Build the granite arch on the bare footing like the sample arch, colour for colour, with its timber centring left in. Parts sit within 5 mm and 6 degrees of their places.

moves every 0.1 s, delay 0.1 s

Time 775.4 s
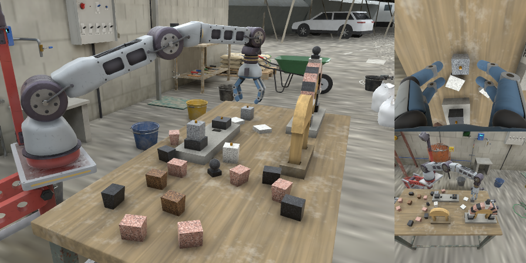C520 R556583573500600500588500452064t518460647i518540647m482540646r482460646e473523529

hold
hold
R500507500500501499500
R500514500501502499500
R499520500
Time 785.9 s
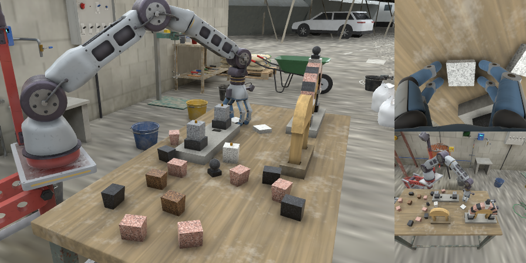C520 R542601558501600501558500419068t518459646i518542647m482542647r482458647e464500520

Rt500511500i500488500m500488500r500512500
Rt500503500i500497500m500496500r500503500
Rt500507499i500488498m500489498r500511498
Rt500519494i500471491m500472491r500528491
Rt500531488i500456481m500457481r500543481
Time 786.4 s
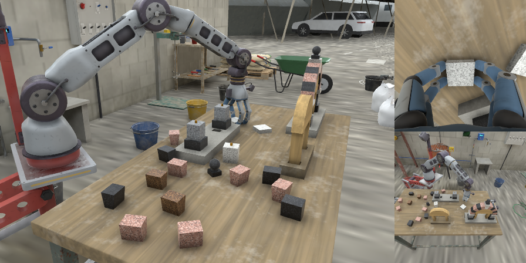C520 R542601558501600501558500419051t518467647i518534647m482534647r482467647e464500520

Rt500532487i500456480m500456480r500544480
R500499500t500531488i500456480m500457481
R500496500
R500489500r500542481
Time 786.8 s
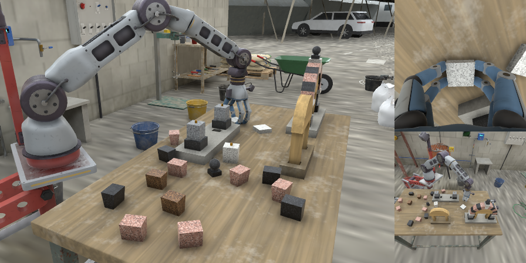C520 R542601558501600501558500419047t518469646i518532646m482532646r482469646e464500520

R500475499500499500500
R500461498500497500500
R497451494500493500500
R493449487500488500500
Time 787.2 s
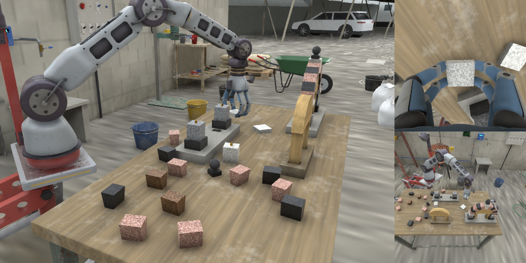C520 R542590557501600501560500420047t518469646i518532646m482532646r482469646e462496519

R486453473500483500500
R480460461500481500500
R475463453499479501500
R473466450499479501500
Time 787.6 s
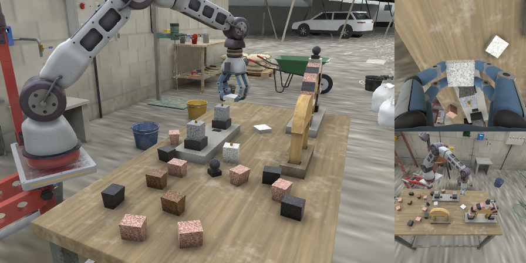C520 R535572545501600501577500436047t518469646i518532646m482532646r482469646e453484511

R476473454499483501500
R480482461500489500500
R487496475500494501500
R492504487
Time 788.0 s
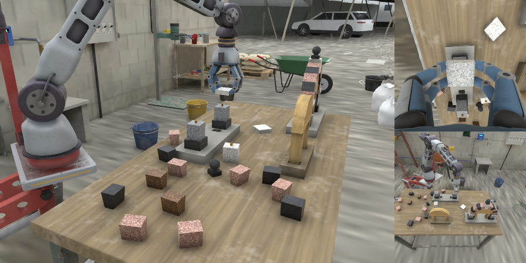C520 R526563528501600501589500454047t518469646i518532646m482532646r482469646e441471501

R498510496
R499506499499500500500
R500504500
R500501500
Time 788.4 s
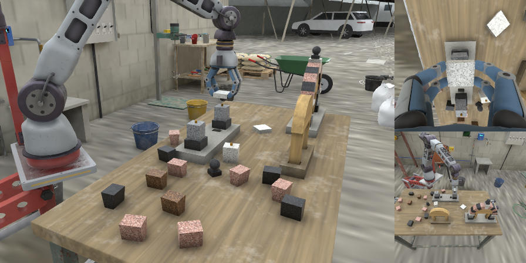C520 R525565526500600500589500455047t518469646i518532646m482532646r482469646e440470499

hold
hold
hold
R499505501500500499500
R499510501
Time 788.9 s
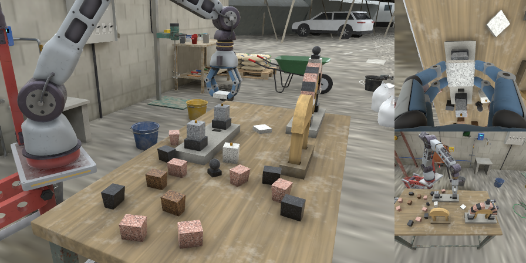C520 R525566526500600500589500455047t518469646i518532646m482532646r482469646e440471499

R498513501501500499500
R499513501501500499500
R499511501
R500510500
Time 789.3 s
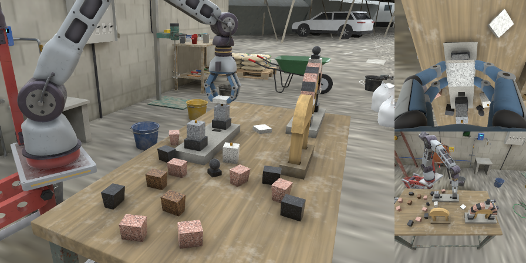C520 R525571526501600501589499455047t518469646i518532646m482532646r482469646e441471500

R500508500
R500507500
R500505500
R500503500
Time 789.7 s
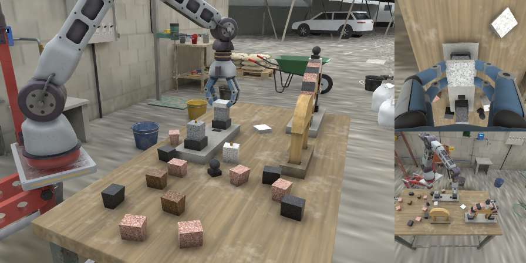C520 R525574527502600501589499455047t518469646i518532646m482532646r482469646e442472500

hold
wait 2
Rt500484500i500503500m500504500r500495500
Rt500472499i500518501m500518501r500482501
Rt500470499r500482501
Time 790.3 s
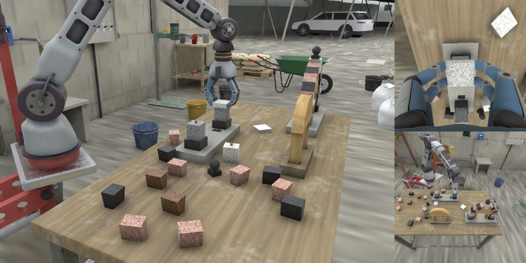C520 R525574526502600501589499455052t518465646i518533646m482533646r482467646e442472500

Rt500483499i500518500m500518500r500482500
Rt500504500i500506499m500506499r500493499
Rt500512502i500499500m500499500r500501500
Rt500511501i500495500m500495500
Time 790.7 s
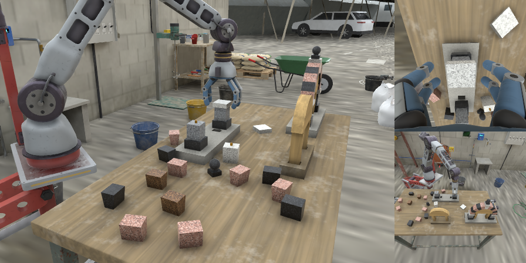C520 R525575527502600501589499455089t518445645i518551647m482551646r482450646e442472500

Rt500506501r500504500
Rr500502500
hold
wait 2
R500497500t500499500i500499500m500498500r500501500
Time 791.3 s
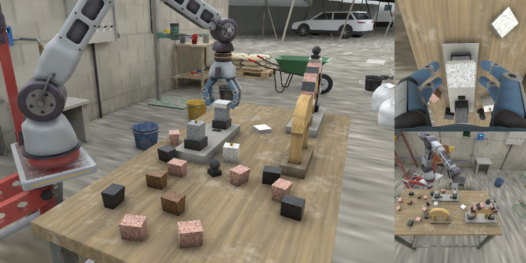C520 R525575527502600501589499455077t518454647i518546647m482547647r482453646e442472500

R500492500r500502500
R500484500t500506500i500489500m500489500r500511500
R502478500t500501500i500499500m500499500r500501500
R512475502500498500500t500504500i500494500m500495500r500505500
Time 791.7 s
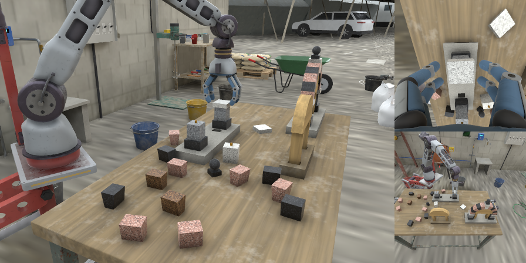C520 R525570527502600501589499455070t518456647i518542647m482541647r482459646e441471500

R525477505500496500500t500498500i500504500m500505500r500495500
R540482509500489500500t500499500
R548486511500482500500i500504500r500496500
R550498511499478500500
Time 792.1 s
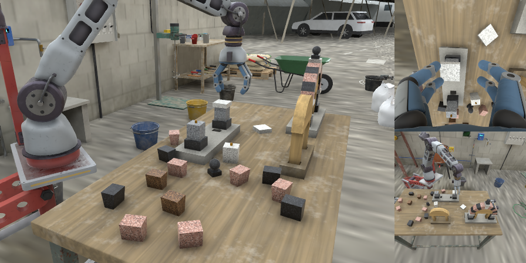C520 R536561529502600501594499465072t518455647i518543647m482544647r482456646e445474501

R546511509499476500500
R542527508500474500500
R538538508500472501500
R532546507500473500500
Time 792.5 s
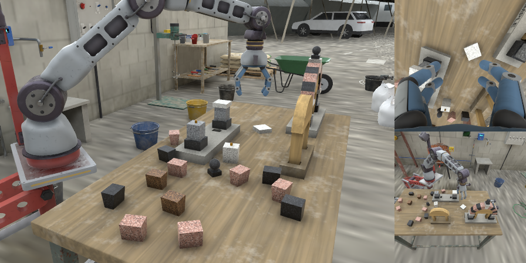C520 R554567532501600500600499499073t518455647i518545647m482545647r482455646e462490505

R527549506500475500500
R519543504500482500500
R513537503500489500500
R506523501
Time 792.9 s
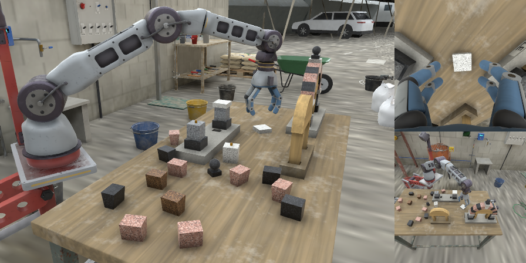C520 R564586535499600500596501529073t518455647i518545647m482545647r482455646e474508508

R503515500
R501506500
hold
hold
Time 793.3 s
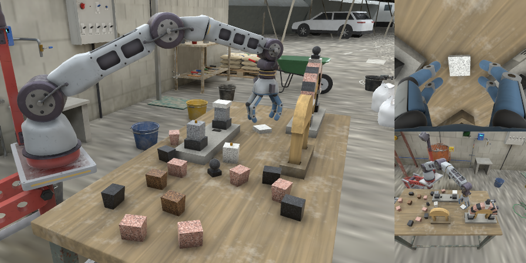C520 R565591535500600500595500531073t518455647i518545647m482545647r482455646e476512509

R499505500500499500500
R499511500
R499517500
R500518500
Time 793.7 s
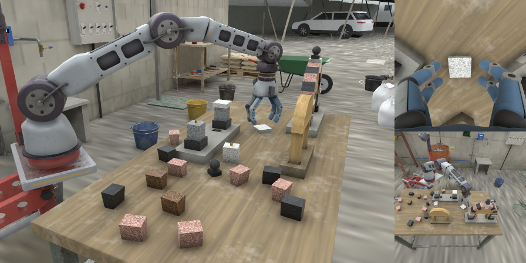C520 R565594535500600500595500532073t518455647i518545647m482545647r482455646e476512509

R500517499
R500514499
R500510500
R500507500
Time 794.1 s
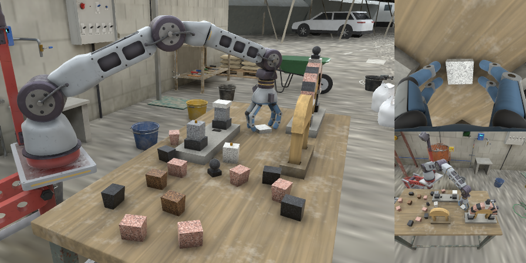C520 R565600535500600500595500532073t518455647i518545647m482545647r482455646e477514509

hold
R500501500
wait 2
Rt500504500i500497500m500497500r500504500
Rt500507500i500493500m500493500r500507500
Rt500510500i500490500m500490500r500510500
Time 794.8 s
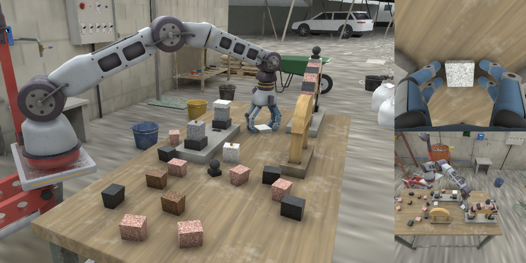C520 R565602535500600500595500532073t518456647i518544647m482545647r482455646e477515509

Rt500511500i500489500m500488500r500512500
Rt500511500i500488500m500488500r500512500
Rt500504499i500494499m500494499r500506499
Rt500515496i500477494m500478494r500522495
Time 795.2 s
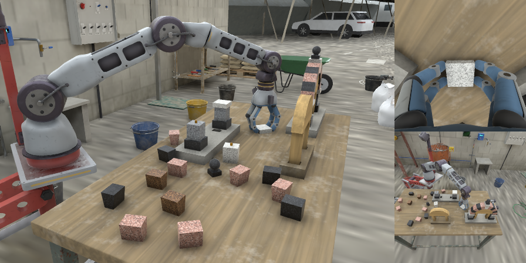C520 R565601535500600500595500532051t518467647i518534647m482534647r482467647e477515509

Rt500527490i500461484m500461485r500538485
Rt500533487i500454478m500455479r500545479
Rm500456480
R500497500t500531488i500456480r500544480
R500493500
R498485498
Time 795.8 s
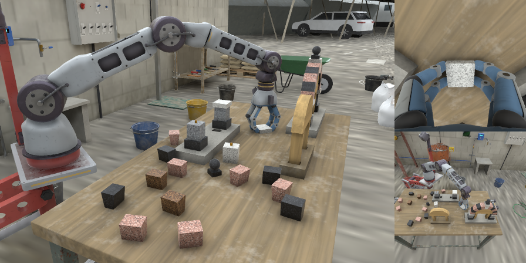C520 R565601535500600500595500532047t518469646i518532646m482532646r482469646e477514509

R494475494
R487461488500502500500
R479451481500506500500
R472446475500510500500
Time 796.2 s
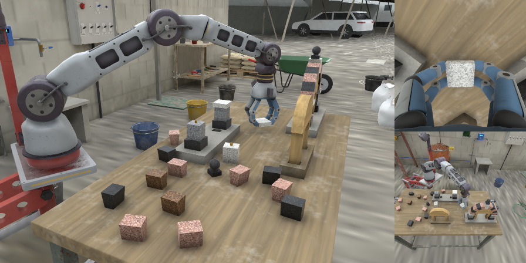C520 R562592532500600500595500531047t518469646i518532646m482532646r482469646e474507507

R468447472500514501500
R465452469500518501500
R462457466500519500500
R457465462499520500500
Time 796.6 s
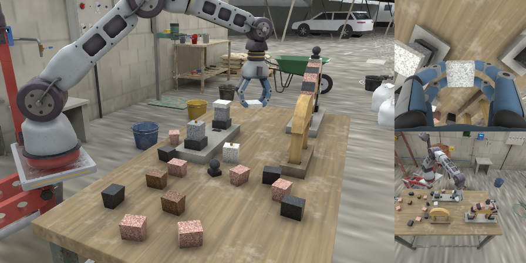C520 R550571522500600501599500513047t518469646i518532646m482532646r482469646e460487500

R454474459499520501500
R452484457500520501500
R451491456500519500500
R450496456500519500500
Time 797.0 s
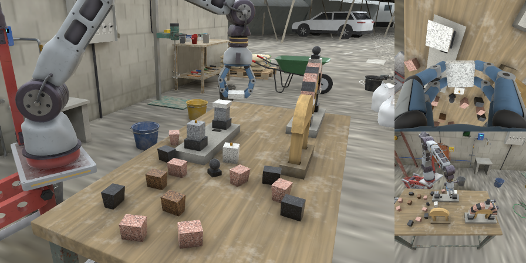C520 R532560506500600500599500485047t518469646i518532646m482532646r482469646e442471491

R449499456499518501500
R452502457500515501500
R456506461500511501500
R466510470500507501500
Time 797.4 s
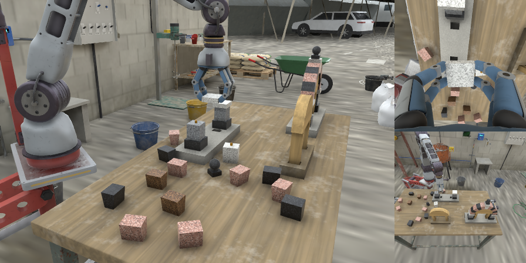C520 R512560488501600500592500461047t518469646i518532646m482532646r482469646e424461484

R478512481
R489512491499501500500
R496509496
R499504499
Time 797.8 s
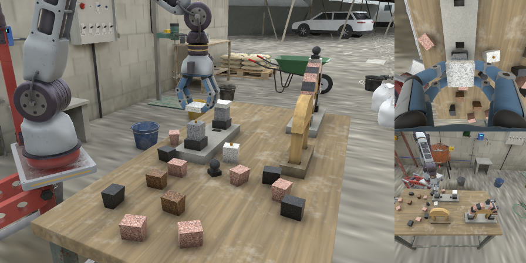C520 R502564479500600501590500456047t518469646i518532646m482532646r482469646e418458481

hold
R500500500
hold
hold
R500504501
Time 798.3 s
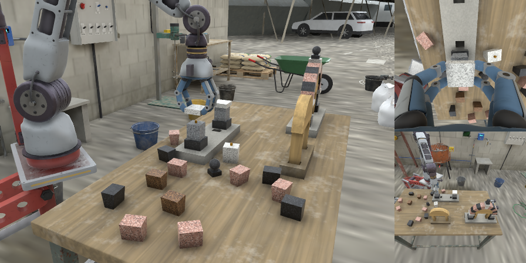C520 R501566478500600500590500455047t518469646i518532646m482532646r482469646e418458481

R499509501
R499513501
R499513501
R500512501
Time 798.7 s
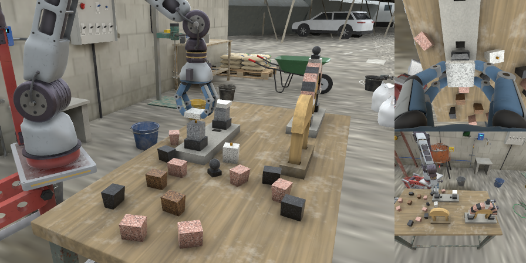C520 R501569479500600500590500455047t518469646i518532646m482532646r482469646e419459481

R500510500
R500508500
R500507500
R500505500
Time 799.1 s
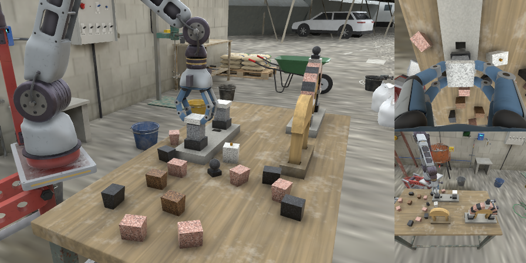C520 R501573479500600500590500455047t518469646i518532646m482532646r482469646e421460481

hold
R500501500
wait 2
Rt500485500i500503500m500504500r500496500
Rt500472499i500518501m500518501r500482501
Rt500470499r500482501
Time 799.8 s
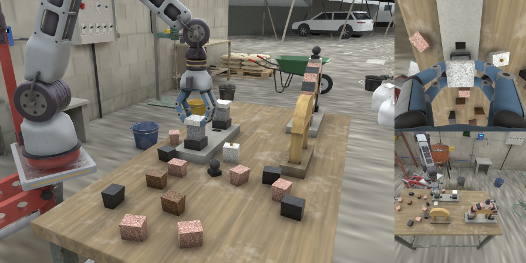C520 R501574479500600500590500455048t518468646i518532646m482532646r482468646e422460481

Rt500483498i500518500m500518500r500482500
Rt500504500i500506499m500506499r500493499
Rt500512501i500499499m500499499r500501499
Rt500511502i500496500m500496500r500504500
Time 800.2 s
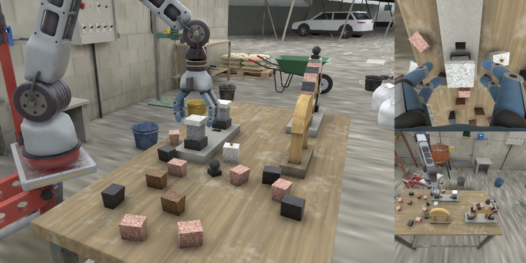C520 R501575479500600500590500455092t518443645i518550647m482551647r482449647e422460481

Rt500506501r500504500
R500500500500500501500i500498500m500498500
hold
Ri500499500m500499500
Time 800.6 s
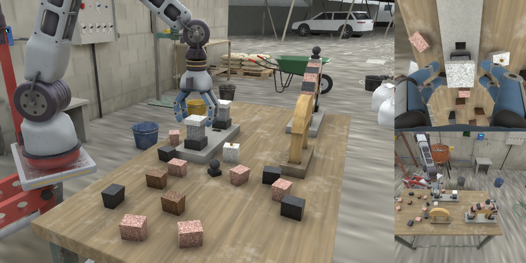C520 R501575479500600500590500455077t518453646i518547647m482547647r482453646e422460481

hold
hold
R500496500t500502500i500497500m500496500r500504500
R500491500t500504500i500495500m500495500r500506500
R501482499t500504500i500495500m500495500
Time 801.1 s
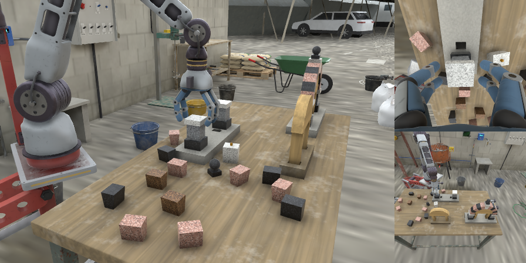C520 R501574479499600500590500455074t518455646i518545647m482545647r482455646e422460481

R505476499t500505500i500495500m500496500r500504500
R520474496501500499500t500505500i500493500m500493500r500507500
R536476492501500498500t500514498i500480497m500480497r500520497
R551477488503500496500t500501500i500499500m500499500r500501500
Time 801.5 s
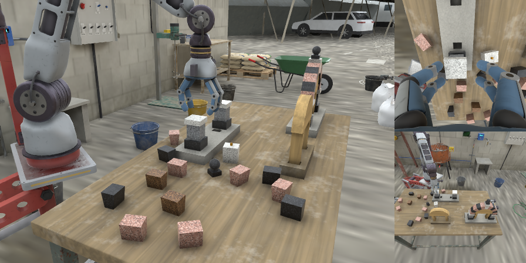C520 R506564478500600501590500455061t518461646i518538647m482538646r482462646e420459481

R559475486504500493500i500505500m500505500
R563475485506501491500i500510501
R563474485506501490500
R563475485507501490500r500498500
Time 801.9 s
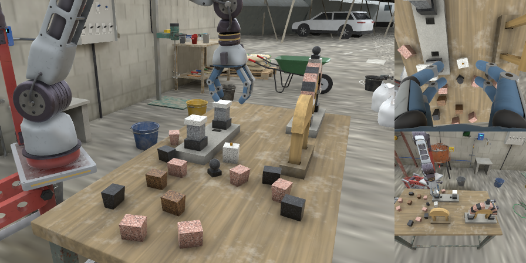C520 R530554472510599507589495455061t518461646i518538646m482538646r482462646e432464478

R563475486507501490500
R563475485507501490500
R563476486506501490500
R558482487505501492500
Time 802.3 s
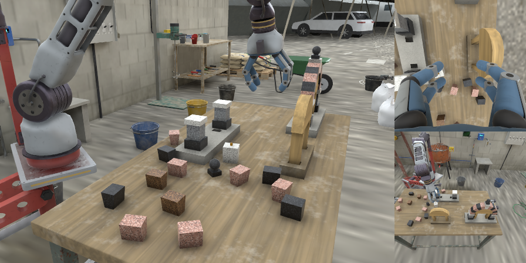C520 R555544467522596516587488453062t518461646i518539646m482539646r482461646e446473472

R551489490503501494500
R537498493
R523504497501500498500
R510507499
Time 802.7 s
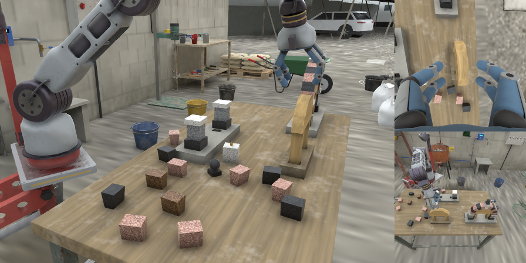C520 R574540463528594519586484452062t518461646i518539646m482540646r482461646e462488468

R504505500
R501503500
hold
hold
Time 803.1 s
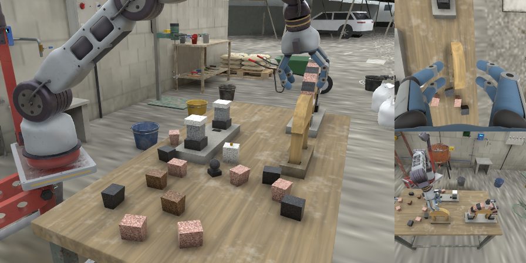C520 R576542463529594520586483452062t518461646i518539646m482540646r482461646e464491467

R500508500t500502500i500498500m500498500r500502500
R501517500t500505500i500496500m500495500r500504500
R502524501t500509499i500488499m500488499r500512499
R503524501500500499500t500501500i500499500m500499500r500501500
R503522502t500501500i500499500m500499500r500501500
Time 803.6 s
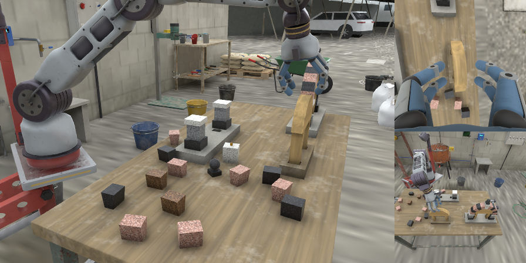C520 R576548463529594520586484452053t518465646i518535646m482535646r482465646e465491467

R502519501t500498501i500503501r500497501
R502515501
R501510501
R501505501
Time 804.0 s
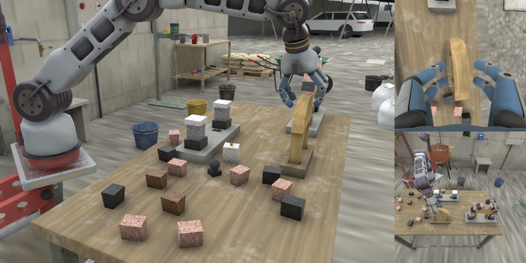C520 R577556463530593520586483451053t518465647i518535647m482534646r482465647e465491468

hold
R500500500
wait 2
Rt500504500i500496500m500497501r500504500
Rt500507500i500493500m500494501r500507500
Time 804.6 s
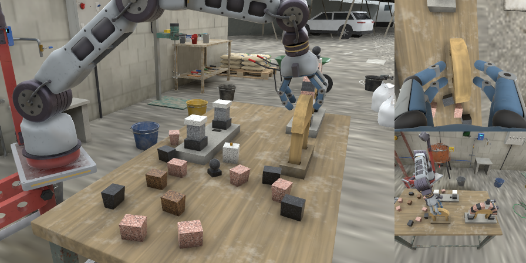C520 R577557464530593520586483452053t518465647i518535647m482534646r482465647e465492468

Rt500510500i500490500m500491501r500510500
Rt500511500i500488500m500489500r500511500
Rt500512500i500488500m500488500r500512500
Rt500506500i500492500m500489500r500511500
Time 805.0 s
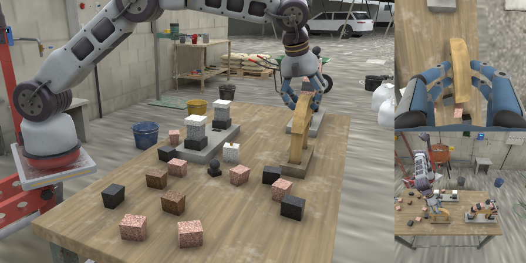C520 R577557464530593520586483452031t518477647i518524647m482524647r482476647e465492468

Rt500501500i500499500m500499500r500506500
Rt500513495i500481493m500482493r500516494
Rt500525488i500465482m500466482r500532483
Rt500533481i500454471m500454471r500543472
R500497500t500532482m500456472
